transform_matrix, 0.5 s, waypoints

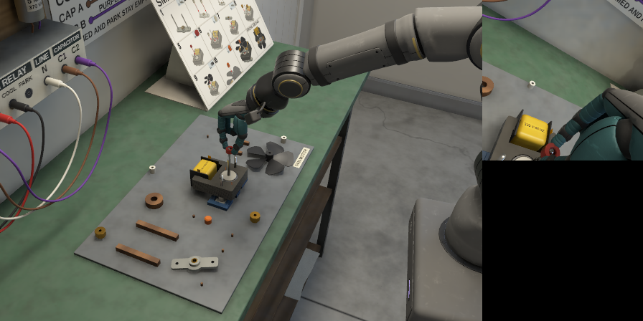R 551 -25 985, 5 15 -99, 87 -49 -3, 5, tips 13 26 105, 13 50 105, 5 37 56. Base. Camera 339 749 1608, 18 -75 -63, -96 -26 3
matrix: 0.488 0.871 0.054 0.551 0.858 -0.490 0.155 -0.025 0.161 -0.029 -0.986 0.985; gripper: 0.005; thumb: 0.013 0.026 0.105; index: 0.013 0.050 0.105; middle: 0.005 0.037 0.056
base: 0.000 0.000 0.000

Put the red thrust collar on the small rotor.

matrix: 0.488 0.871 0.055 0.552 0.858 -0.490 0.155 -0.025 0.162 -0.028 -0.986 0.937; gripper: 0.000; thumb: 0.013 0.032 0.103; index: 0.014 0.044 0.104
